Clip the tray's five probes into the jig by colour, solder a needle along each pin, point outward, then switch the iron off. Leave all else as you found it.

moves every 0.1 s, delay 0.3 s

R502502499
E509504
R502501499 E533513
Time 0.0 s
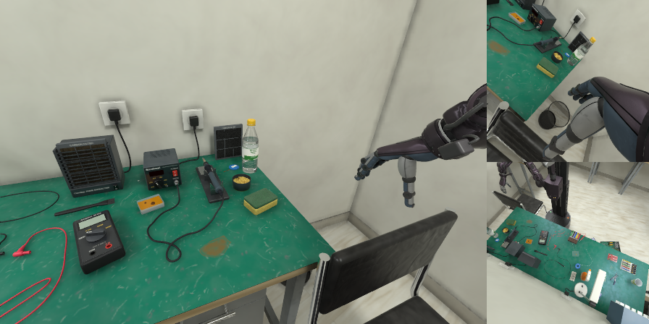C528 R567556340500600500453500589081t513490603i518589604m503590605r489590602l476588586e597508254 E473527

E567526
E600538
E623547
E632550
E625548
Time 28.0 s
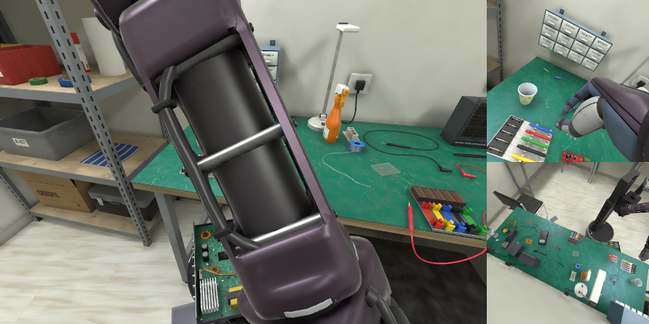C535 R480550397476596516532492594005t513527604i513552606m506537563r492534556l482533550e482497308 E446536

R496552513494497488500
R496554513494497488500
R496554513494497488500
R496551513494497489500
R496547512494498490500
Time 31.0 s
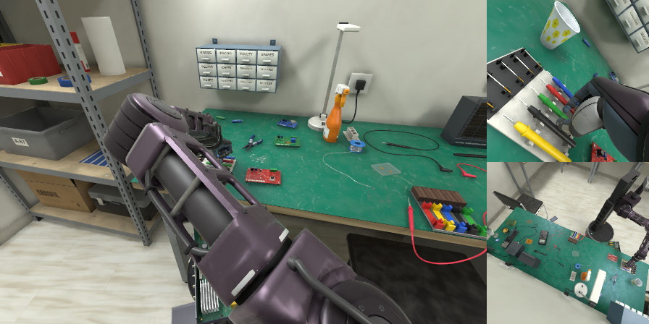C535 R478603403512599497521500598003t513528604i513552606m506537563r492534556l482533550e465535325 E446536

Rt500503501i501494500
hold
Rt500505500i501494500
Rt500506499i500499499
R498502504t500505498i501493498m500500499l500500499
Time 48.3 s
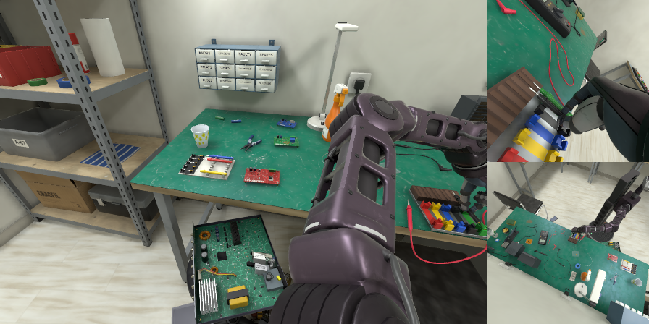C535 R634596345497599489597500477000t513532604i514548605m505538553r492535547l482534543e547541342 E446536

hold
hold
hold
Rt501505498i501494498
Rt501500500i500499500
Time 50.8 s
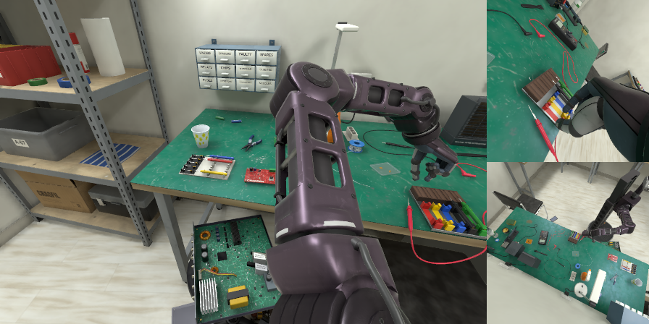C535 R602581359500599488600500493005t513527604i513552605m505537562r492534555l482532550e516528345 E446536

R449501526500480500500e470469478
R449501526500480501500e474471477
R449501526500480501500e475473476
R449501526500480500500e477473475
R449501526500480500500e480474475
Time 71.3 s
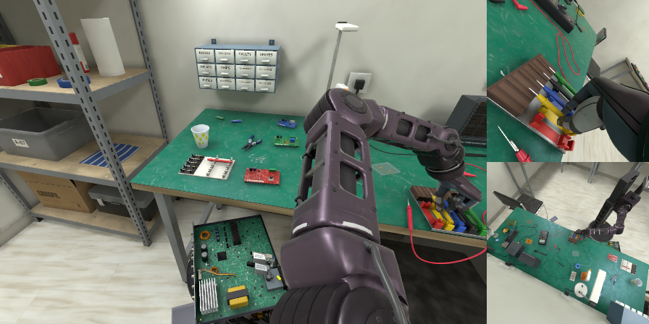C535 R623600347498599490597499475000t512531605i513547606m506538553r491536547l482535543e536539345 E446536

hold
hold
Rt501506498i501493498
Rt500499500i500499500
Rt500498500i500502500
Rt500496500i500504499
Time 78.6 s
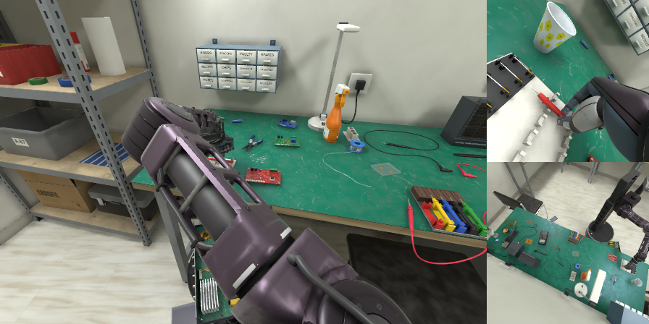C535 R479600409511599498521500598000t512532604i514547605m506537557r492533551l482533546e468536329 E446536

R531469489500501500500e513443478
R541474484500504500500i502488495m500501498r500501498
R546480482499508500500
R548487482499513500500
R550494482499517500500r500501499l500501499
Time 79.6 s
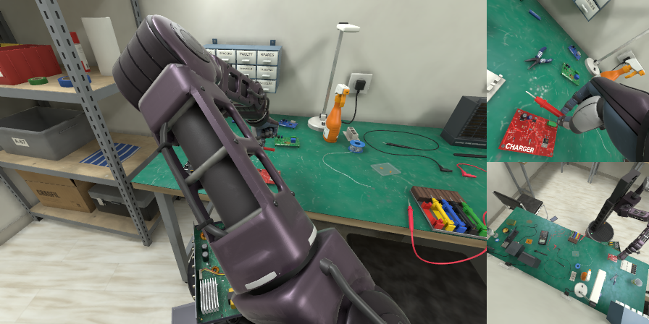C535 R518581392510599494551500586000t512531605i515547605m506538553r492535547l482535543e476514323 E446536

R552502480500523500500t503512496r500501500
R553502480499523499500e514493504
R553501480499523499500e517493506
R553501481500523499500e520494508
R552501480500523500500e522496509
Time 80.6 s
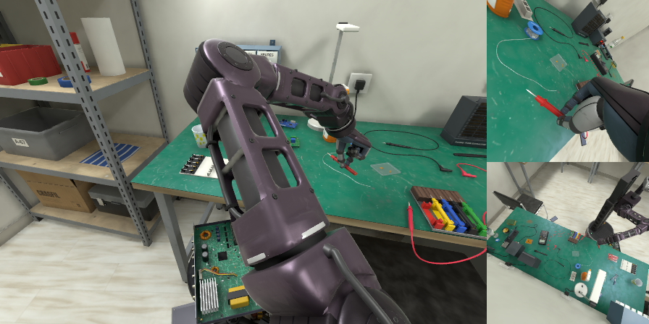C535 R571581369502599489598501522000t513531605i515547605m506538553r492536547l482535543e492522338 E446536

R551507480500519499500
R549512481500516499500e545503506
R548518482500513499500e548502503
R545524484500509500500e547503500
R541528485500505500500e545505498
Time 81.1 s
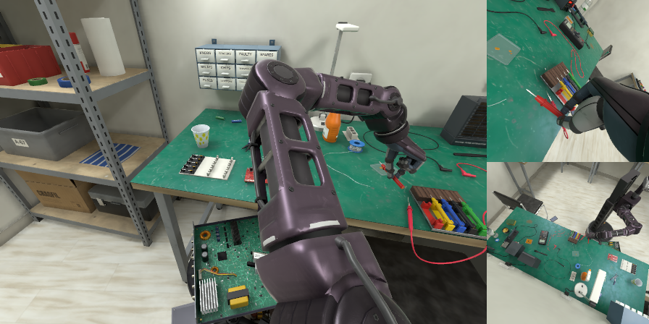C535 R597583358498599488599501486000t513531605i515547605m506538553r492536547l482535543e512529345 E446536

R533527489t503513495e537503496
R523522492500501499500e528501496
R513514497
hold
hold
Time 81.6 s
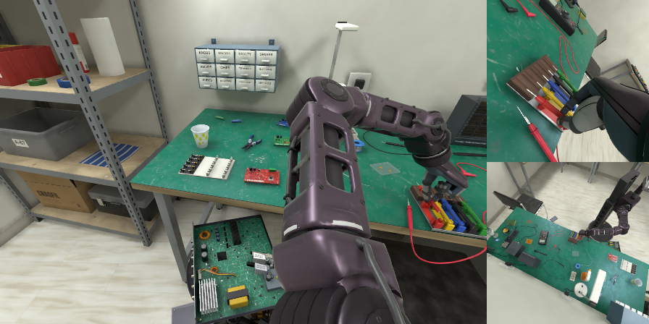C535 R616595350496599489597501477000t514532604i515547605m506538553r492536547l482535543e529536346 E446536

hold
R500505503499501500500
R501508503498503500500
R500510503
R500509503499502500500
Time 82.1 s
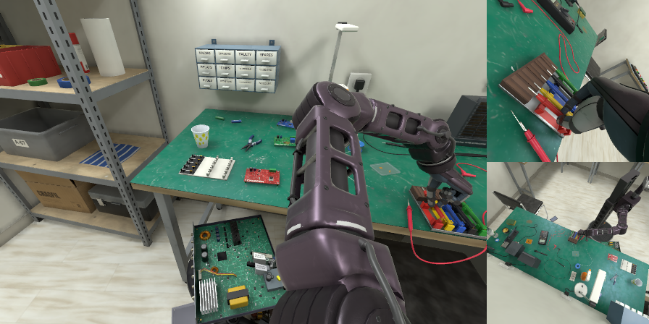C535 R617596349497599488597500476000t514532604i515547606m506538553r492536547l482535543e531537346 E446536

R500508502
R500508503
R499506503500501500500
hold
R500502503
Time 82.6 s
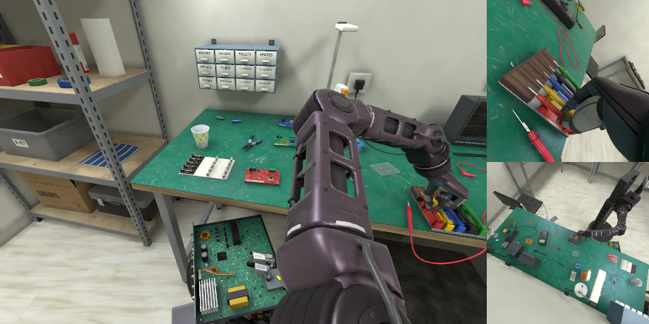C535 R617600349497599487596500473000t514532604i515547606m506538553r492536547l482535543e531540347 E446536

Rt503511496
hold
Rt501506498i500494498
Rt499500500i500501500
Rt500498500i500502500
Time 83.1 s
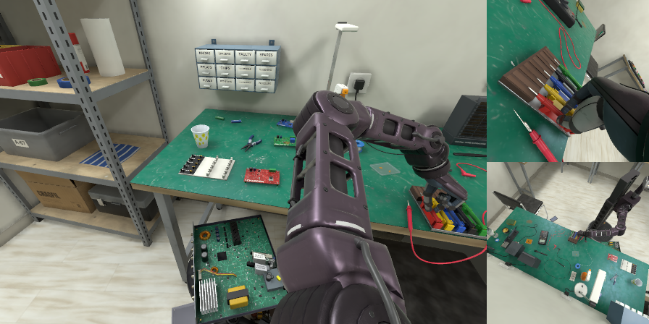C535 R617601349496599487596500472000t514532604i515547606m506538553r492536547l482535543e532541347 E446536

Rt500496500i500504500
hold
hold
Ri499501500m500499504r500499504l500500502
Rm500498506r500499503l500499503
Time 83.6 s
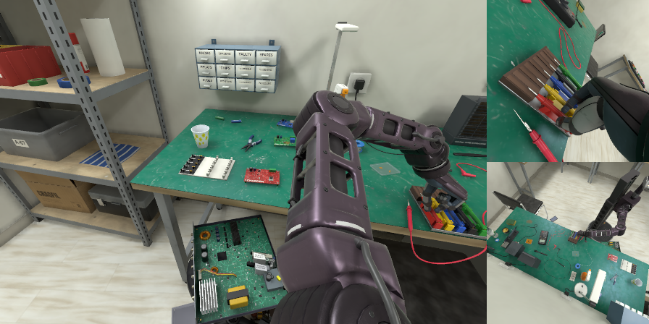C535 R617601349496599487596500472004t514528604i515551606m506538553r492536547l482535543e532541347 E446536

R500497503t499499500m500499506r500498504l501497504
R500489503i499500500m500499503r500499504l501498504
R499482502499499499500m500500502r500499504l500500503
R498478501498499497500m500500502r500500503l500500502
R496482498496497492500
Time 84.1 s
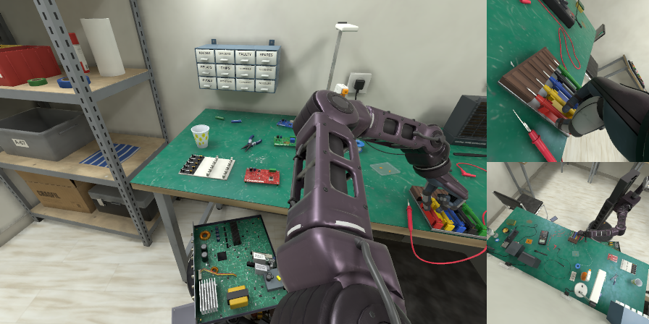C535 R617598349496599487596500472005t513527604i513552606m506536559r492534552l482533547e531540347 E446536

R492494494492495486500m500500502r500500501l500500501e476496502
R491503493491494484500
R493505496492494486500m500501501
R496504499495496492500
hold
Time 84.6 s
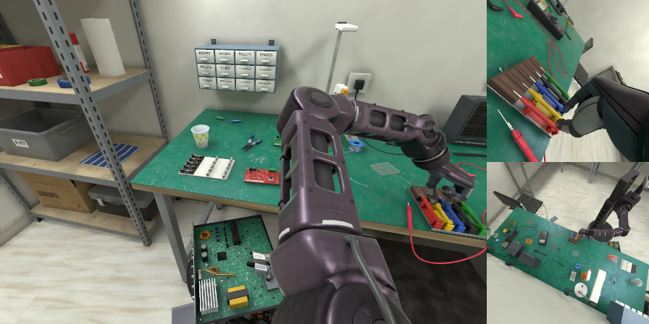C535 R615592345514597479596482479005t513527604i513552606m506536562r492534555l482533549e521541348 E446536

hold
R501502503500500500500
R500502503
hold
hold
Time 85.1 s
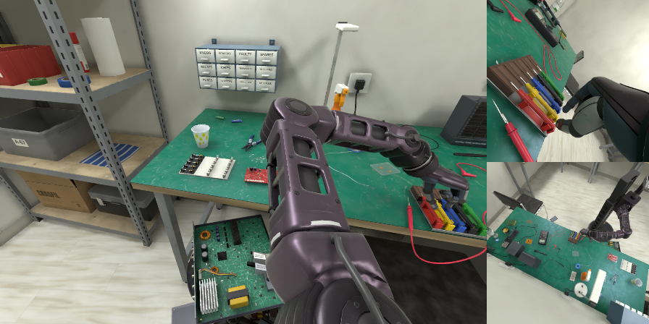C535 R615592344522594475595474484005t513527604i513552606m506537562r492534555l482533550e517544349 E446536

Rt512505500i499511501m499499504r500500501
Rt532518493i498535497m498508526r500499513l501499506
Rt541533480i505552488m497543543r497521540l498505524
Rt530544468i507552478m497581526r494564540l489535537
Rt504546463i509534480m499580501r493582516l480562521
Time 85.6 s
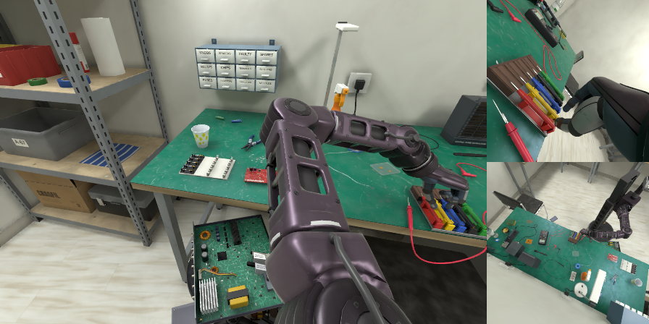C535 R615592344522594475595474484007t526531604i512565607m505536570r492533558l482533551e517544349 E446536

Rt495530474i507516487m502549484r496569487l485561500
Rt492515487i504503498m502516489r500527487l496538486
Rt495503498i501481512m501500499r501507495l501511492
Rt499492509i497444514m500459515r501482511l502498502
Rt495482517i495423485m500419498r504438509l507465512
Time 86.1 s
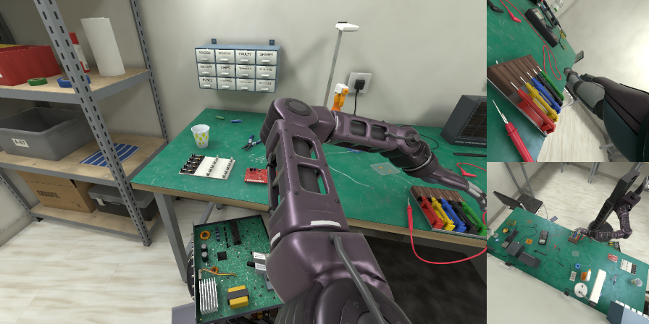C535 R615592344522594475595474484023t551585563i522617585m504623591r485617587l465597578e517544349 E446536

Rt485474520i496439459m501419465r506417478l514436494
Rt482480513i498472459m502451451r505438451l514441468
Rt485486507l513469461
Rt493496500m500499488l505495474
Rt498497501i500501496m500500494r500501494l501500493
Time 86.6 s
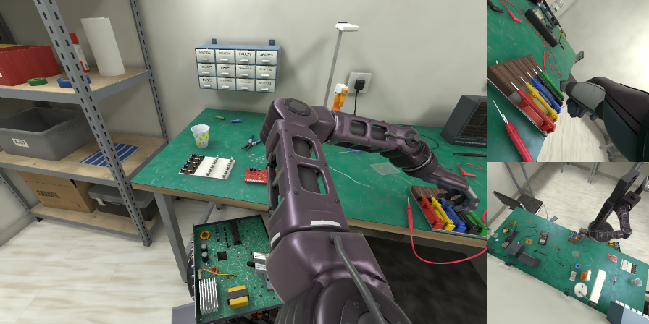C535 R615592344522594475595474484000t536563583i517534562m505534569r491533572l477536573e517544349 E446536

R500502503t499497501i500501496m500501496l500500496
R500506503
R500510503500501500500i500500499
R501514503
R501517504
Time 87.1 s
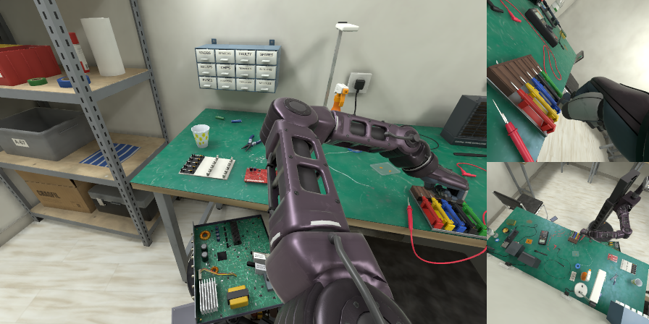C535 R615593344522594475595474484000t529556586i518535553m505534554r492532550l482531546e517544349 E446536

R500518504
R500517504
R500517503
R500517503
R500516503
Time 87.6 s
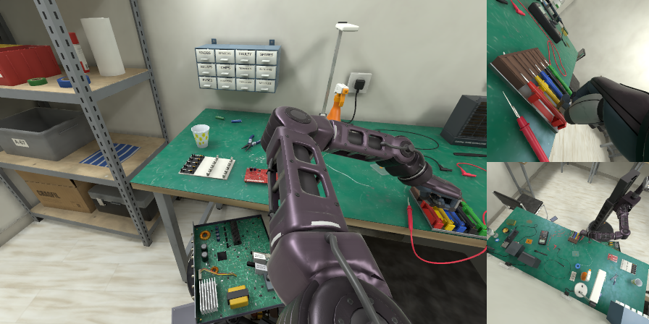C535 R615600344522594475595474483000t529555586i517535553m505534554r492532550l482531546e518549350 E446536

R500515503
R501517503
R502519504t500497504
R503520504
R503522504t500495507
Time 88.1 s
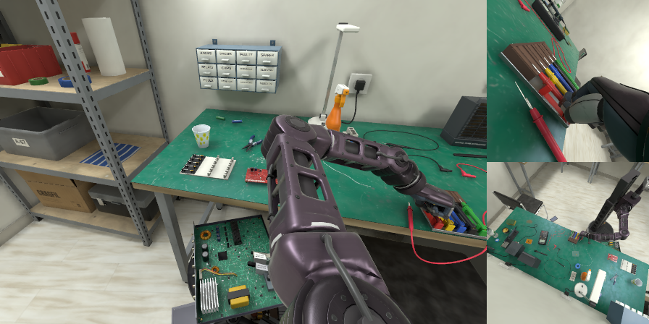C535 R616605345523594476594472483000t529559580i518536553m505534554r492532550l482531546e520553351 E446536

Rt500494509
Rt500492511i499500500
Rt500491513i499500499
Rt501490514
Rt501489516i499500498
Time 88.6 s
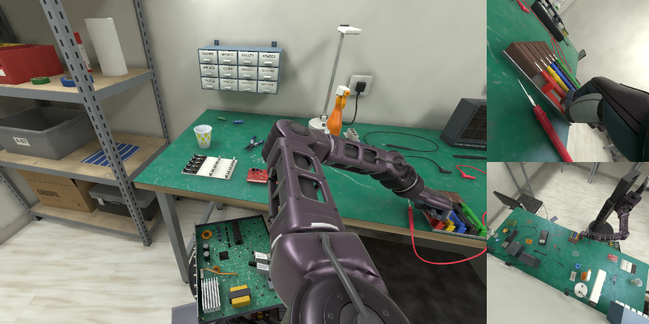C534 R617606346525594477594471483000t528560577i518536553m505534554r492532550l482531546e521555352 E446536

R504521504t501487517
R505507505499500501500t501486518i499500498
Rt501486518i499500497
R504510505t501485518
Rt502484516
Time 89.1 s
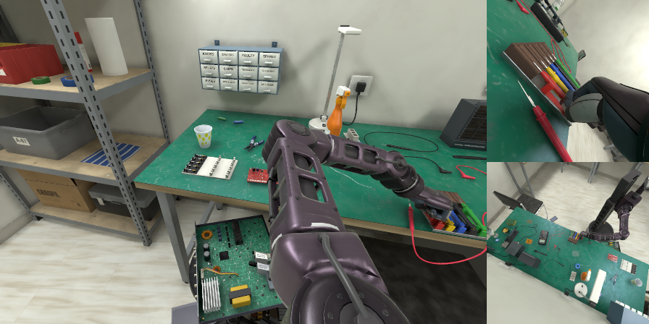C534 R617605346526594478594470483000t528560581i517538552m505534554r492532550l482531546e521555352 E446536

Rt503485514i500500498
R503512502t504483514
R504507501497502506500t504483513i500498500
R506501499495502509500t504482512i500498500
R515503497t504483511
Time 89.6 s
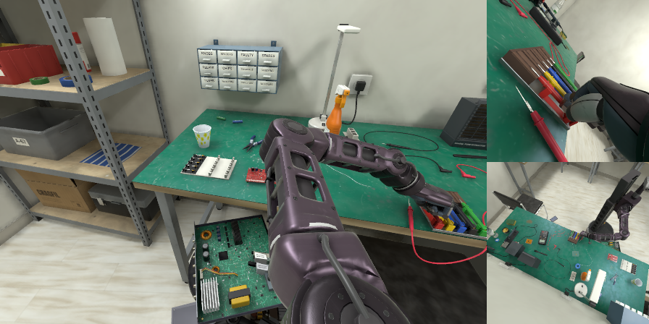C535 R617604346527594478594469483000t527558587i516539550m505534554r492532550l482531546e519554351 E446536

R522508496t503484509
R517516498t502487506i500499500
R510524499499501502500t502491503i500499501
R506531501t501496499i500499502
R506535501t501496498
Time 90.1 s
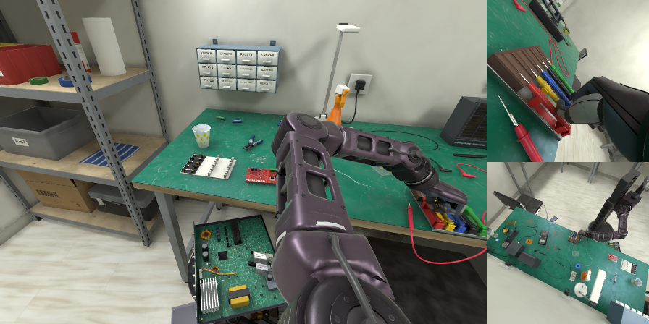C535 R622601344521594475595474483000t531544597i516537550m505534554r492532550l482531546e526552351 E446536

R507508506499500501500t502495499 B500500500
Rt503493501i501500501
hold
Rt504500498
Rt504503497i500499501
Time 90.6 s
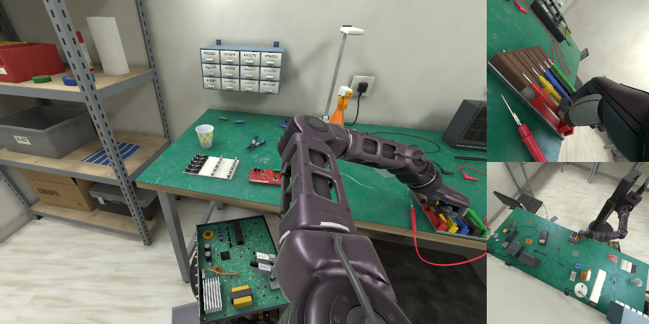C535 R623602345520595477596475483000t527545591i517536552m505534554r492532550l482531546e528551350 E446536

Rt503504497
R502506502t503504498
R502503500498501499500t503505497
R507501497497502498500t503505498
R517503496t502505498
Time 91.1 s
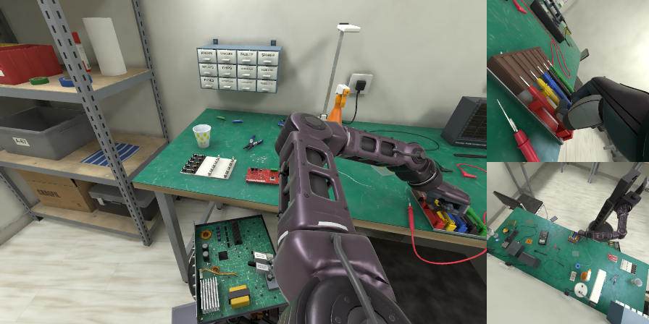C535 R622602344520595476595475483000t529546588i517535553m505534554r492532550l482531546e526551350 E446536

R519507497t500506498
R510512500500500500500t498504499
R503518502t498504499
R500520504t498500502
R499520504t498497503
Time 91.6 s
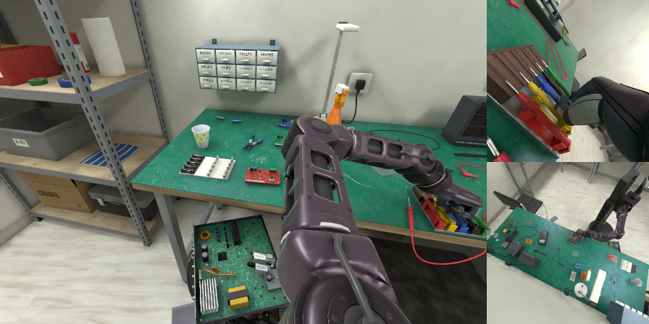C535 R627603341522594474595473482000t531555584i517535553m505534554r492532550l482531546e529554349 E446536

R500522504t498497504
R501525504t498493507e509496498
R500527504e508496499
R500528504t498490509i499500500
R504506506499500501500t498488510
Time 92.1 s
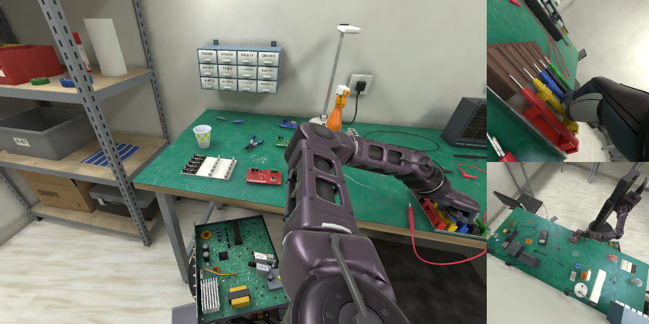C534 R629605343524594475594472482000t529562578i517536554m505534554r492532550l482531546e532556350 E446536

R504507507499500501500t498487511i499500500
R503509506t498487511
Rt500488510
Rt500488511i500501500
R500510505t500487512
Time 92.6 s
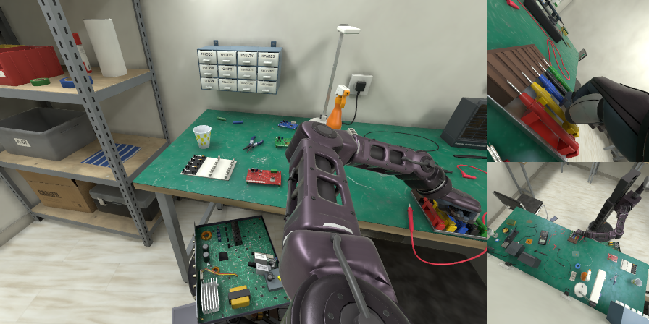C535 R629605343524594477594471482000t528559581i517536553m505534554r492532550l482531546e531556350 E446536

R500509505t500486512
R500508504t501485513
R500507504t501485513
R499500503498499503500t501484513i500501500
R501495502497498505500t502484513
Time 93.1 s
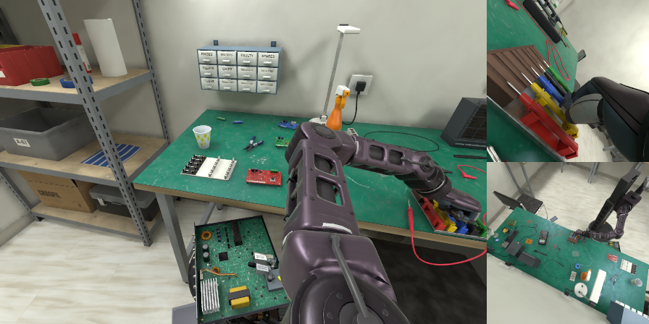C535 R629605342524594476594471482000t528557582i517536552m505534554r492532550l482531546e531556350 E446536

R510497500t502485511
R517503498i500499501
R514513499
R507520502
R503525503t500501500i501499501
